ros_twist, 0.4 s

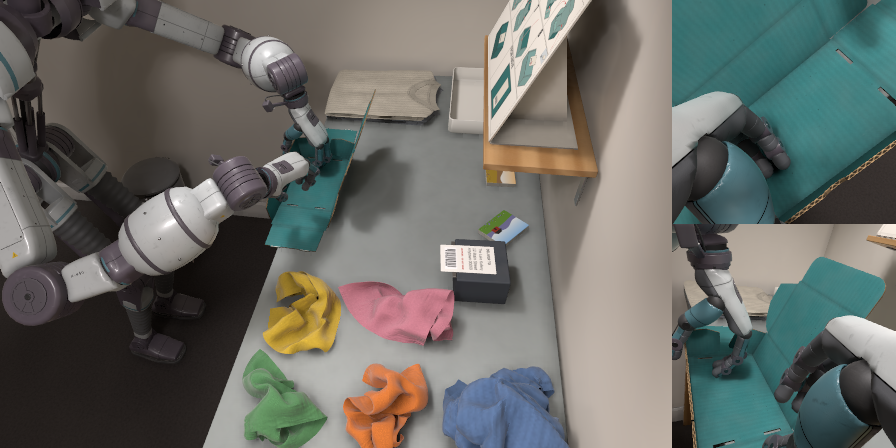R 673 -89 921, -10 38 -92, 62 75 24, 35, tips 22 30 153, 30 86 155, 6 86 154. L 625 127 838, -42 5 -91, -90 12 42, 62, tips 21 -17 153, 30 -98 154, 6 -101 155. Base. Camera 1023 -957 1728, -19 68 -71, 98 21 -7

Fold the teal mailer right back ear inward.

right_twist: {linear: {x: 0.072, y: -0.096, z: -0.035}, angular: {x: 0.32, y: 0.27, z: -0.58}}
right_gripper: {position: 0.035}
right_thumb: {thumb_x: 0.000, thumb_y: 0.000, thumb_z: 0.000}
right_index: {index_x: 0.000, index_y: 0.000, index_z: 0.000}
right_middle: {middle_x: 0.000, middle_y: 0.000, middle_z: 0.000}
left_twist: {linear: {x: 0.000, y: 0.000, z: 0.000}, angular: {x: 0.00, y: 0.00, z: 0.00}}
left_gripper: {position: 0.077}
left_thumb: {thumb_x: 0.000, thumb_y: 0.000, thumb_z: 0.000}
left_index: {index_x: -0.001, index_y: -0.003, index_z: -0.001}
left_middle: {middle_x: 0.000, middle_y: 0.000, middle_z: 0.000}
cmd_vel: {linear: {x: 0.000, y: 0.000}, angular: {z: 0.000}}
